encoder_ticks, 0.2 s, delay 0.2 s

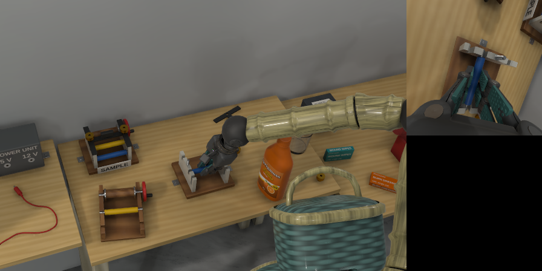R joints 118 14 59 107 -79 -45 -28, 682 165 72, 19 28 -94, 88 38 29, 15. Torso joints 549. Camera -385 256 1356, 68 -4 -73, 3 -100 8
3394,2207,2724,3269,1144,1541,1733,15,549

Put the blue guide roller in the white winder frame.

3410,2213,2733,3272,1165,1530,1723,10,549
